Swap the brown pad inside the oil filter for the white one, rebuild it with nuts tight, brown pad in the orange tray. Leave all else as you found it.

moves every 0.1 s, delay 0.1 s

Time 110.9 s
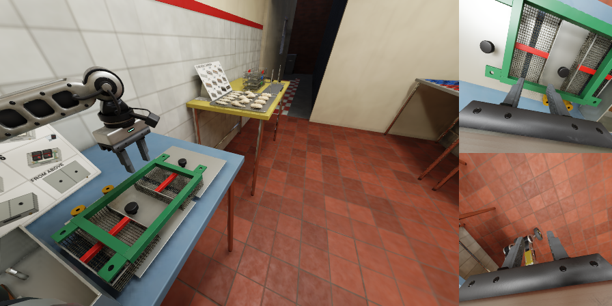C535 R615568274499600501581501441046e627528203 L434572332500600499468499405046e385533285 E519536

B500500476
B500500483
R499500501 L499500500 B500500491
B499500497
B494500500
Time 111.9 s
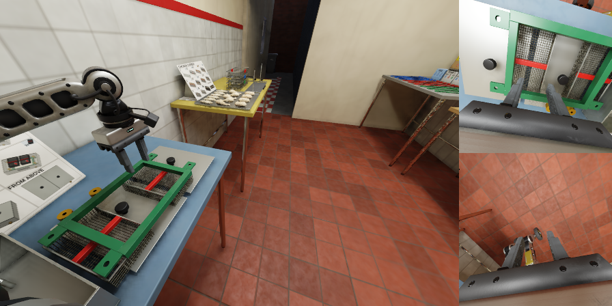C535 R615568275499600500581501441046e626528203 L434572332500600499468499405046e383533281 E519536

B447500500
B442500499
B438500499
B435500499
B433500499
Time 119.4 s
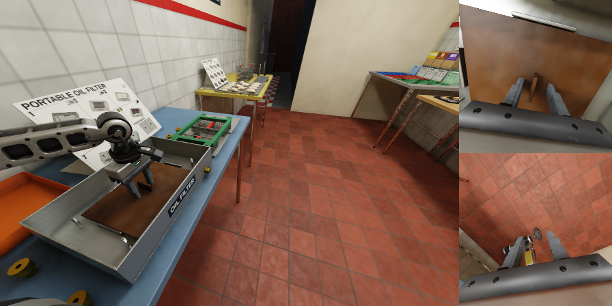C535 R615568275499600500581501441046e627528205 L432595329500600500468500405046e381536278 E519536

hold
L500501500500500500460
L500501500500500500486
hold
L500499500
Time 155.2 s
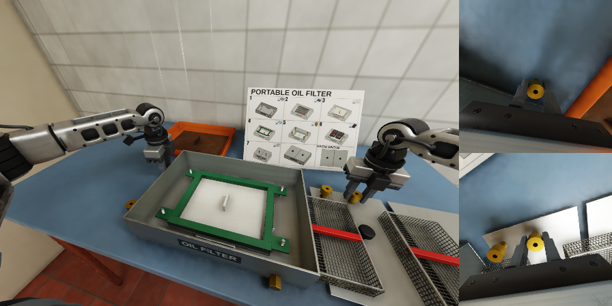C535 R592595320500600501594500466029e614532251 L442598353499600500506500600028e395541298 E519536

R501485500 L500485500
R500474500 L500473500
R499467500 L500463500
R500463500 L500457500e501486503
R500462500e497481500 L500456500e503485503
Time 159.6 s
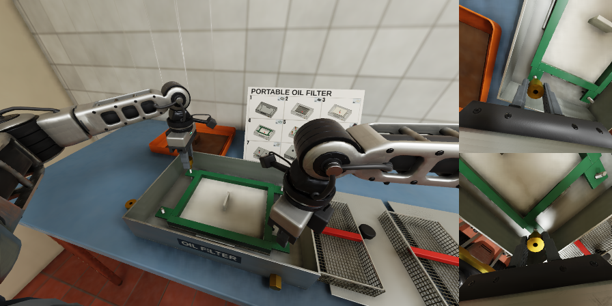C535 R529582287501600500571499570029e598523267 L466582345500600500491500400028e405536307 E519536

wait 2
R501502500 L500502500
R501504500 L500505500
R501506500 L500506500
R500506499 L500506500
R500504499 L500504500
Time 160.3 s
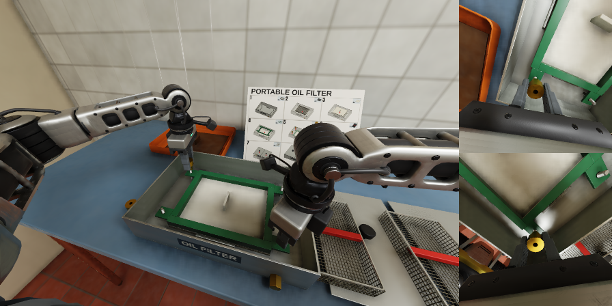C535 R529584287500600500571499570029e598524267 L466584345500600500491500400028e405537307 E519536

hold
hold
hold
R501504500 L500504499
R501507500500503500500 L500507499500503500500
R500506500500523500500 L500505500500523500500e500499500
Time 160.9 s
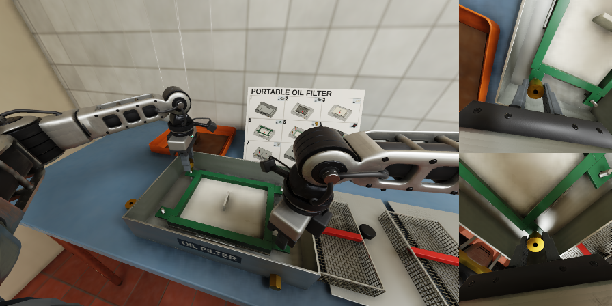C535 R529585287500600500571500570029e598525267 L466585345500600500491500400028e405538306 E519536

R501502499500544499500 L500501500500544500500e500497500
R500502499500553500500 L501501500500553500500
R500502499499555500500 L501501500500555500500
R500502500499555500500e498495500 L501501500500555500500
R500502500499555500500 L501501499500555500500
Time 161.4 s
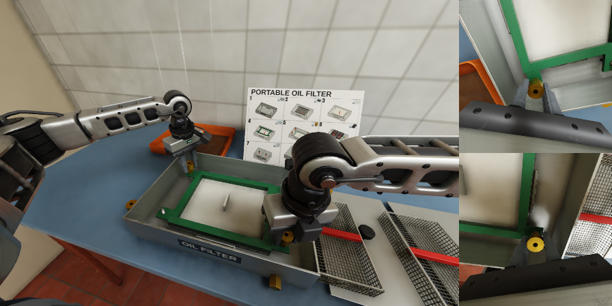C535 R529587287500600500599500513029e598525268 L466587346500600500432500426027e405538307 E519536

R500502500499555500500 L501501499500555500500e501497501
R500502500500555500500 L501501499500555500500
R500502500500555500500 L501501499500554500500
R500502500499555500500e499495500 L501501499500555500500
R500502500500556500500 L501501499500555500500
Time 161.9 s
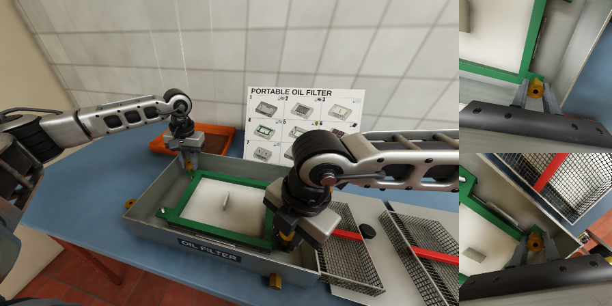C535 R529586287500600500553500415029e598521267 L466586346500600500405500531027e405537307 E519536

R500502500500556500500 L501501499500555500500
R500502501500555500500 L501501499500555500500
R500502501500555500500e500493499 L501501499500555500500
R501502501500555500500 L501501499500555500500
R501502501500555500500 L501501499500555500500
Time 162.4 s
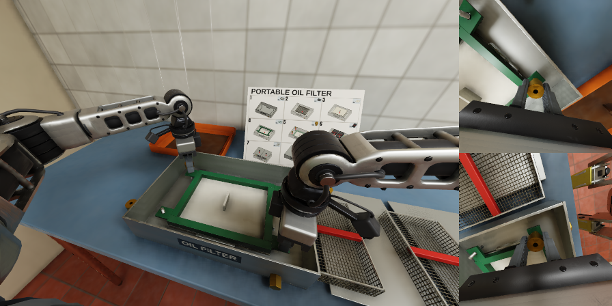C535 R529587287500600500454500411029e597518267 L466587345500600500479500598027e406537307 E519536

R501502501500556500500 L501501499500554500500
R501502501500556500500 L501501499500554500500e498496499
R501502501500555500500 L500501499500555500500
R501502500500555500500e498492499 L500501499500555500500
R501502500500555500500 L500501499500555500500
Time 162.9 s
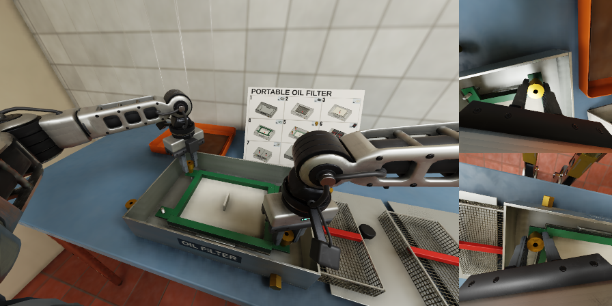C535 R529587287500600500400500495029e597516267 L466587345500600500573500568027e405536307 E519536

R501502500500555500500 L500501499500555500500
R501502500500556500500 L500501499500555500500
R501502500500556500500e496491499 L500501499500555500500
R501502500500555500500 L500501499500555500500
R501502500500551500500 L500501499500551500500
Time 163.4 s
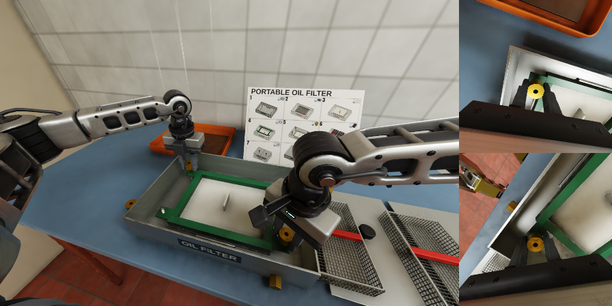C535 R529587287500600500446500584029e595511266 L466587345500600500596500471027e405537306 E519536

R501502500500532500500 L500501499500531500500
R501502500500512500500 L501501499500511500500
hold
hold
R501502500500476500514 L501501499500476500515
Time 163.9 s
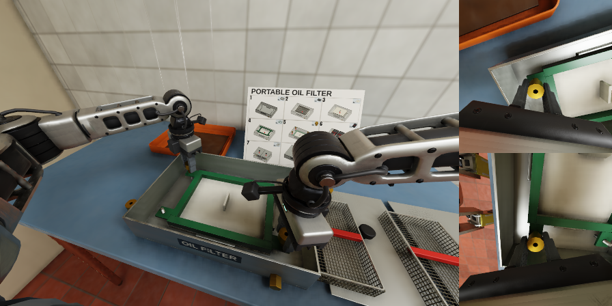C535 R529587287500600500492500600029e594509266 L466587345500600500570500429027e405537306 E519536

R501502500500452500510 L501501499500453500512
R500501500500444500500 L501500500500445500500e501497501
R499500500501444500500 L500500501500445500500
R500500500501443500500e502505500 L500500501500445500500
R500500500500443500500 L500500500500445500500
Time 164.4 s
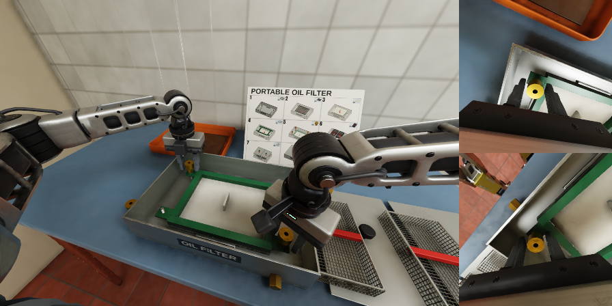C535 R529587287500600500431500572039e596513266 L466587345500600500599500487039e405536307 E519536

R500500500500443500500 L500500500500445500500
R500500500500443500500 L500500500500445500500
R500500500500443500500 L500500500500444500500
R500500500500444500500e500504501 L500500500500444500500
R500500500500444500500 L500500500501445500500
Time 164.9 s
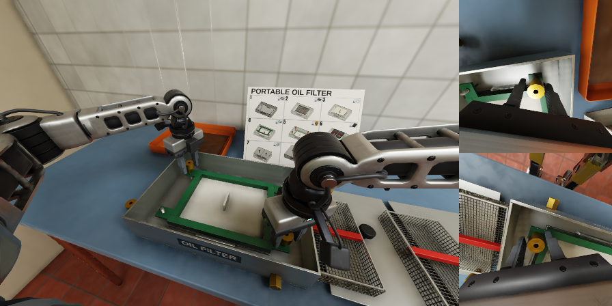C535 R529587287500600500407500462039e597517267 L466587345500600500551500586039e405537307 E519536

R499500500500443500500 L500500500501445500500e498497499
R500500500500443500500 L500501500500445500500
R500500500500443500500 L500500500500445500500
R500500500500443500500e500504501 L500500500500445500500
R500501500500443500500 L500500500500445500500
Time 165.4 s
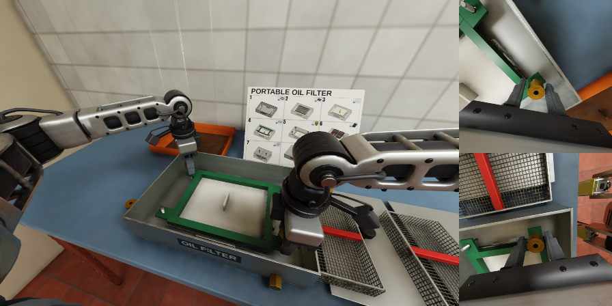C535 R529587287500600500490500401039e598520267 L466587345500600500451500587039e405537307 E519536

R500501500500443500500 L500500500500445500500
R500500500500444500500 L500500500500445500500
R500500500500444500500e501502500 L500500500500445500500
R500500500500443500500 L500500500500445500500
R500500500500443500500 L500500500500445500500
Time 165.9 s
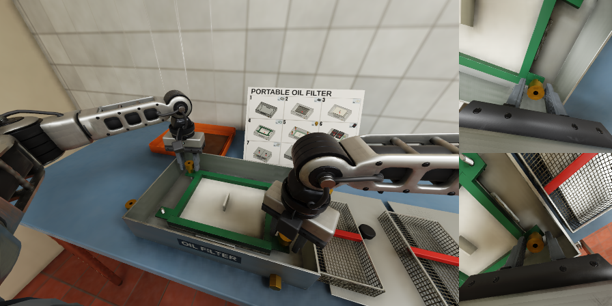C535 R529587287500600500576500435039e598523267 L466587345500600500401500511039e405538307 E519536

R501500500500443500500 L500500500500445500500e500499500
R500500500500443500500 L500500500500445500500
R500500500500443500500 L500500500500445500500
R500500500500444499500 L500501500500445500500
R500500500500452499461e498500501 L500500500500452500461
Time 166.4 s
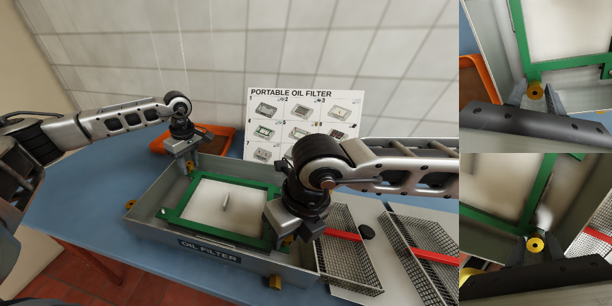C535 R529588287500600500588500547039e598526268 L466587345500600500449500414039e405538307 E519536

R500500500500491500500 L500500500500491500500e501497501
R500500500500534500500 L500500500500533500500
R500500500500553500500 L500500500500552500500
R500500501500557500500 L500500500500555500500
R500500501500557500500e501494499 L500500500500555500500
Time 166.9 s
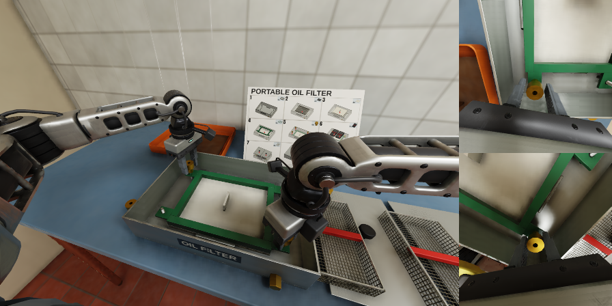C535 R529587287501600500586499551029e598525268 L466587345500600500453500412039e405538307 E519536

R501500501500557500500 L500500500500555500500
R501500501500557500500 L500500500500555500500
R501500501500557500500 L500500500500555500500
R501500501500557500500 L500500500500556500500
R501500501500557500500e499493499 L501500500500556500500e500496500
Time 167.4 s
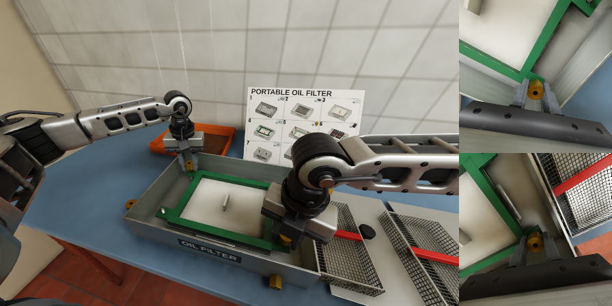C535 R529587287500600499579500439029e598523268 L466587345500600500400500507027e405538307 E519536

R501500501500557500500 L501500500500555500500
R501500500500557500500 L501500500500555500500
R501500500500557500500 L501500500500555500500
R501500500500557500500 L501500499500555500500
R501500500500557500500e498492499 L501500499500555500500
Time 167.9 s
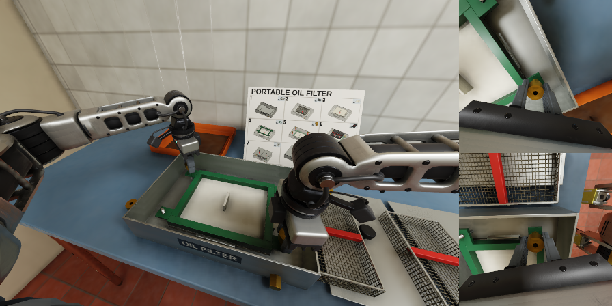C535 R529587287499600500483500401029e598521267 L466587345500600500456500590027e405537307 E519536

R501500500500557500500 L501500499500556500500
R501500500500557500500 L501500499500556500500
R501500500500557500500 L501500499500555500500
R501500499500557500500e498492499 L501500499500555500500e500497500
R501500499500557500500 L501500499500555500500
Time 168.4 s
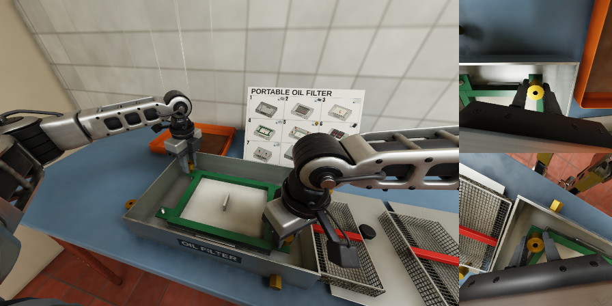C535 R529587287499600500405500469029e597517267 L466587345500600500556500583027e405538306 E519536

R501500499500556500500 L501500499500555500500
R501500499500556500500 L501500499500556500500
R501500499500557500500e497491499 L501500498500556500500
R500500499500557500500 L501500498500555500500
R500500499500557500500 L501500498500555500500
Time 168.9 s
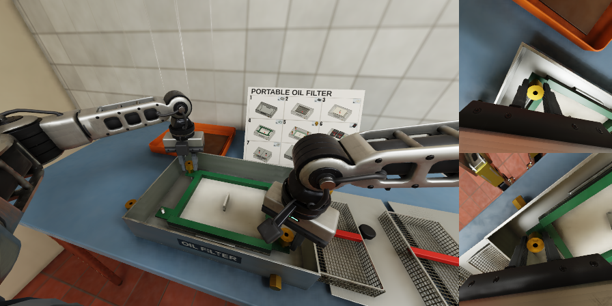C535 R529587287500600501428500569029e596513266 L466587345500600500600500492027e405537306 E519536

R500500500500553500500 L501500498500552500500
R500500500500533500500 L500500499500532500500
L500500499500511500500
hold
R500500500500500500500
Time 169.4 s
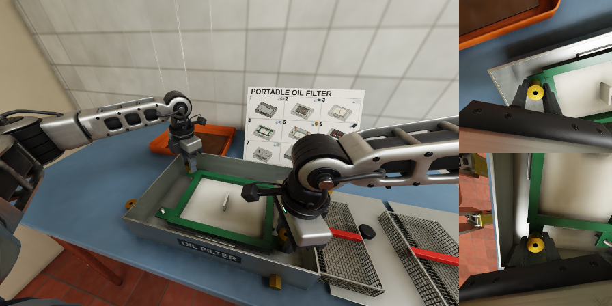C535 R529588287500600500492500600029e594511266 L466588345500600500571500429027e405538306 E519536

R500500500500496500515e500497499 L500500499500496500514
R500500500500476500510e502500499 L500500499500476500512e500497500
R500500500500455500500 L500500499500455500500
R500500500500445500500 L500500500500447500500
R500500500500443500500 L500500500500445500500
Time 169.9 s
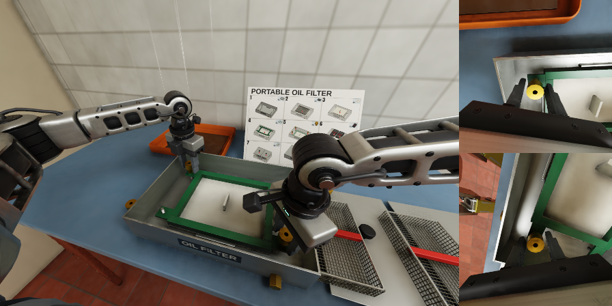C535 R529587287500600501458500591039e595511266 L466587345500600500591500458039e405537307 E519536

R500500500500443500500 L500500500500445500500
R500500500500443500500e503505500 L500500500500445500500
R500500500500443500500 L500500500500445500500
R500500500500444500500 L500500500500445500500e498497499
R500500500500444500500 L500500500500445500500
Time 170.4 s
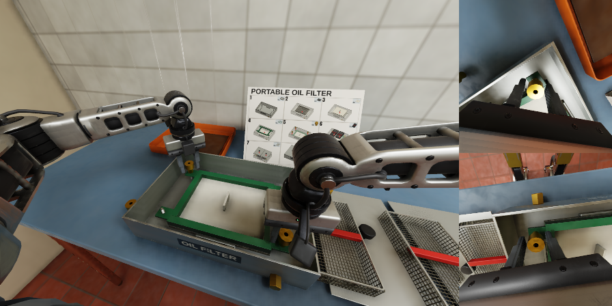C535 R529587287500600500400500505039e596516267 L466587345500600500582500557039e405538307 E519536

R500500500500443500500 L500500500500444500500
R500500500500443500500 L500500500500445500500
R500500500500443500500e502504500 L500500500500445500500
R500500500500443500500 L500500500500445500500
R500500500500443500500 L500500500501445500500
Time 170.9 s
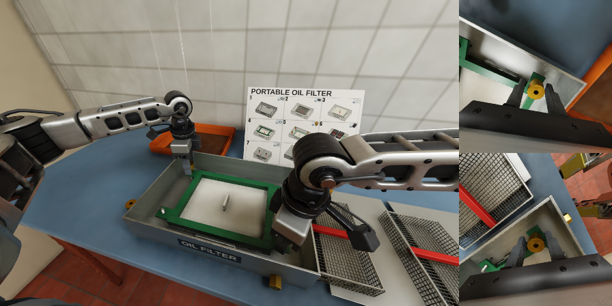C535 R529587287500600500449500414039e597519267 L466587345500600500491500600039e405537307 E519536

R500501500500444500500 L500500500501445500500
R500500500500444500500e500503501 L500500500500445500500e498498501
R500500500500443500500 L500500500500445500500
R500500500500443500500 L500500500500445500500
R500500500500443500500 L500500500500445500500
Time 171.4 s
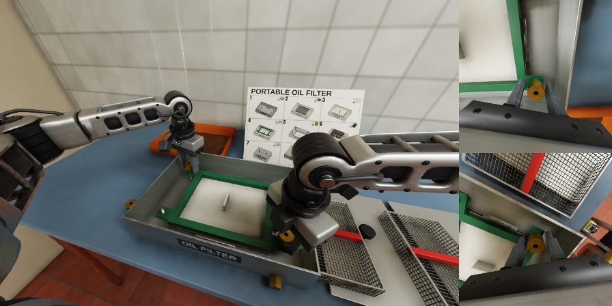C535 R529587287500600500552500414039e598522267 L466587345500600500409500542039e405537307 E519536

R500500500500443500500e501502500 L500500500500445500500
R500500500500444500500 L500500500500445500500
R500500500500444500500 L500500500500445500500
R500500500500443500500 L500500500500445500500e500499500
R500500500500443500500 L500500500500445500500
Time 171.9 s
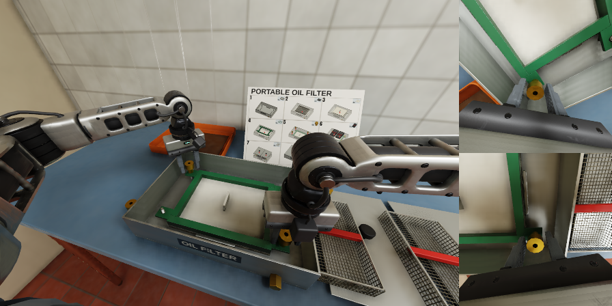C535 R529587287500600500600500494039e598524268 L466587345500600500413500451039e405538307 E519536

R500500500500443500500 L500500500500445500500
R500501500500451500461 L500500500500452500461
R500500500500491499500e500496500 L500500500500491500500
R501500500500534499500 L500500500500533500500e501497501
R501500500500554500500 L500500499500552500500
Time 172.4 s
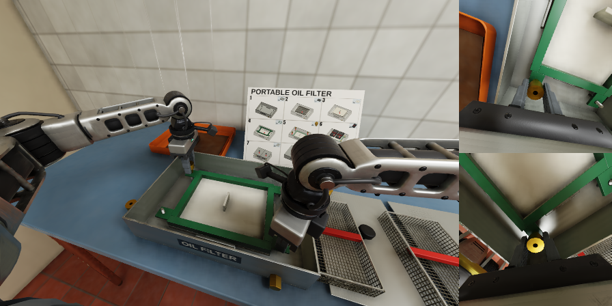C535 R529588287500600500567500574029e598526268 L466587345500600500480500402028e405538306 E519536

R501500500500557500500 L500500499500556500500
R501500500500557499500 L500500499500556501500
R501500500500557500500 L500500500500555501500
R501500500500557500500e500494499 L500500500500555500500
R501500500500557499500 L500500500500555500500
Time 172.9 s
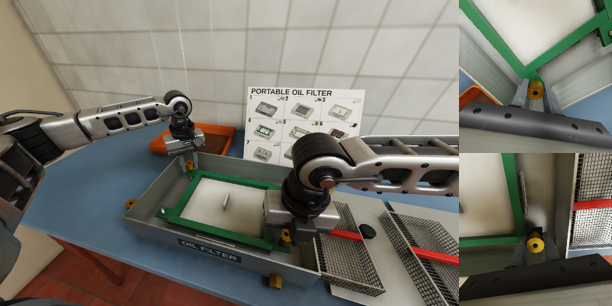C535 R529587287500600500598500478029e598524267 L466587345500600500406500466028e405538307 E519536

R501500500500557499500 L500500500500555500500
R501500500500557500500 L501500500500555500500e500498500
R501500500500557500500 L501500500500556500500
R501500500500557500500 L501500500500556500500
R501500500500557500500e498493499 L501500500500555500500
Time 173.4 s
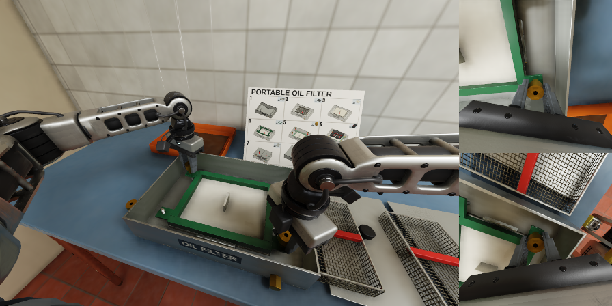C535 R529588287500600500537500407029e598522267 L466588345500600500417500556028e405538306 E519536

R501500500499557500500 L501500500500555500500
R501500500499557500500 L501500499500555500500e501497501
R501500500500557500500 L501500499500555500500
R501500500500557500500 L501500499500556500500
R501500500500556500500e497492500 L501500499500556500500
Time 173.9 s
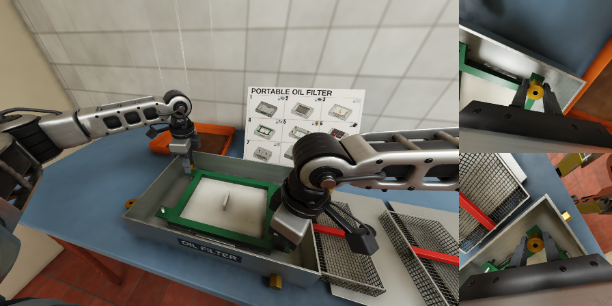C535 R529587287500600500427500432029e597518267 L466587345500600500518500598028e405537306 E519536

R501500500500556500500 L501500499500555500500
R501500500500557500500 L501500499500555500500
R501500500500557500500 L501500499500555500500
R501500500500557500500e498491499 L501500498500555500500
R501500500500557500500 L501500498500556500500
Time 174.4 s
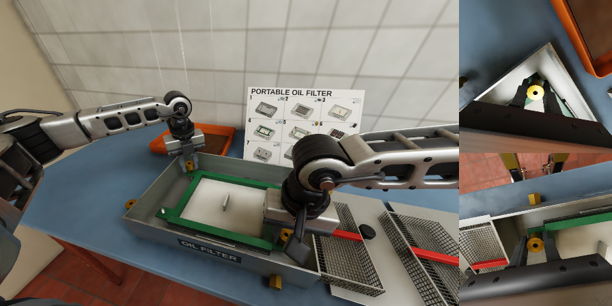C535 R529588287500600500405500532029e596516267 L466588345500600500594500534028e405537306 E519536

R501500500500557500500 L501500498500556500500
R500500500500557500500 L501500498499555500500
R500500500500553500500e496491499 L500500498499551500500
R500500500500533500500 L500500498500532500500e500498500
L500500498500512500500
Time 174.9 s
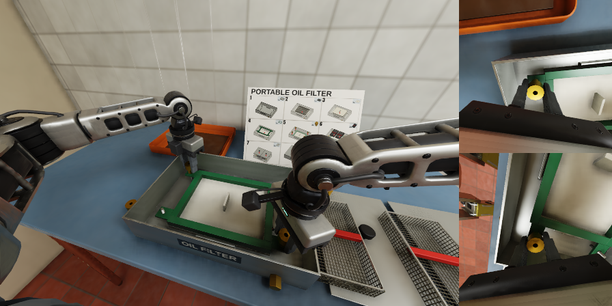C535 R529588287500600500482500598029e595511266 L466588345500600500577500437028e405538306 E519536

hold
hold
R500500500500476500514 L500500499500476500515
R500500500500452500510 L500500499499452500511
R500500500500444500500 L500500498499444500500
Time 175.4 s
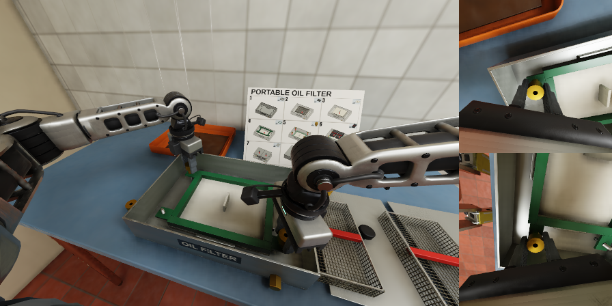C535 R529588287500600500477500597040e595511266 L466588345500600500579500439028e405537306 E519536

R500500500500443500500 L500500500500445500500
R500500500500443500500 L500500500500445500500e501497501
R500500500500443500500 L500500500500445500500
R500500499500443500500 L500500500500445500500
R500500499500443500500e501504500 L500500500500445500500
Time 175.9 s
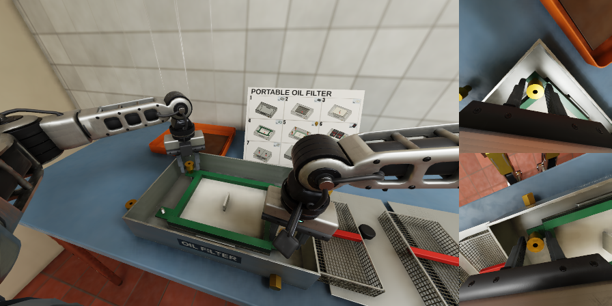C535 R529588287500600500403500526039e596516267 L466588345500600500592500539039e405537307 E519536

R500500500500443500500 L500500500500445500500
R500500500500444500500 L500500500500445500500
R500500500500444500500 L500500500500445500500
R500500500500443500500 L500500500500445500500e501497501
R500500500500443500500e501503500 L500500500500445500500
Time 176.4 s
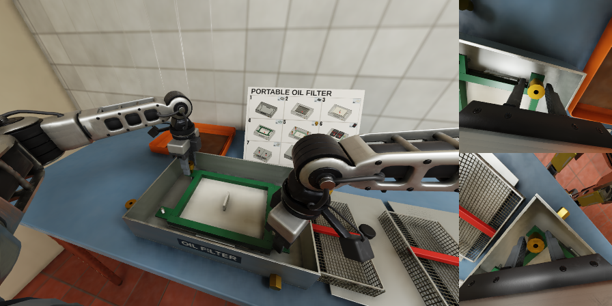C535 R529588287500600500431500427039e597519267 L466588345500600500512500599039e405538307 E519536

R500500500500443500500 L500500500500444500500
R500500500500443500500 L499500500500444500500
R500500500499444500500 L500500500500445500500
R500500500500444500500e499503501 L500500500500445500500
R500500500500443500500 L500500500500445500500
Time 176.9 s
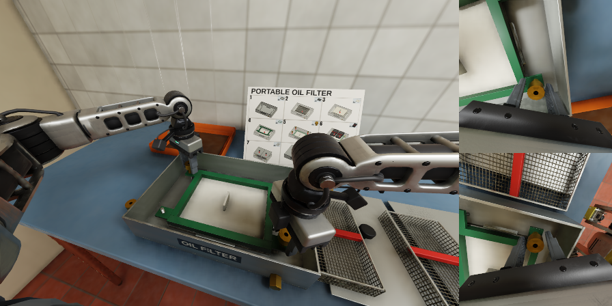C535 R529587287500600500532500405039e598522267 L466587345500600500420500560039e405537307 E519536

R500500500500443500500 L500500500500445500500
R500500500500443500500 L500500500500445500500
R501500500500443500500e500502500 L500500500500445500500
R501501500500443500500 L500500500500445500500
R500500500500443500500 L500500500500445500500e500499500
